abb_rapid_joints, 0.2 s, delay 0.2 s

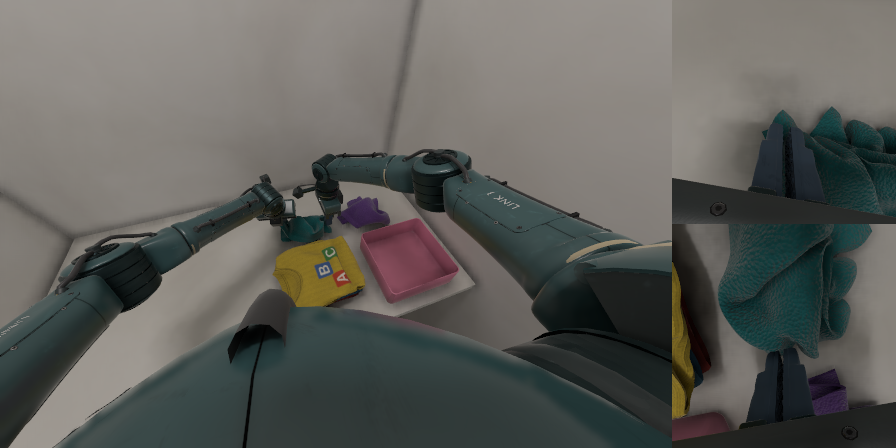R joints 74 9 -104 43 91 -67 -60, 584 -112 837, 1 0 -100, 100 10 1, 2. L joints 61 8 -83 54 43 -56 -130, 629 36 842, 48 -6 -88, -13 -99 0, 5. Torso joints 477. Base. Head -14 50. Camera 104 -19 1401, 62 -16 -77, -24 -97 0
T_ROB_R: MoveAbsJ [74.0,9.0,-104.3,43.0,90.9,-66.5,-59.7], vmax, fine, tool0;
T_ROB_R: g_MoveTo 2.2;
T_ROB_L: MoveAbsJ [61.3,7.6,-82.9,54.3,42.5,-55.7,-130.3], vmax, fine, tool0;
T_ROB_L: g_MoveTo 4.9;
Set_torso [477.3];
Set_base [0.0,0.0,0.0];
Set_head [-14.1,50.0];

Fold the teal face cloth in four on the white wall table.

T_ROB_R: MoveAbsJ [77.1,10.3,-103.6,45.7,91.6,-69.3,-58.8], vmax, fine, tool0;
T_ROB_R: g_MoveTo 0.0;
T_ROB_L: MoveAbsJ [63.4,10.1,-82.0,59.8,43.5,-59.8,-129.6], vmax, fine, tool0;
T_ROB_L: g_MoveTo 6.9;
Set_base [-0.1,0.0,0.0];
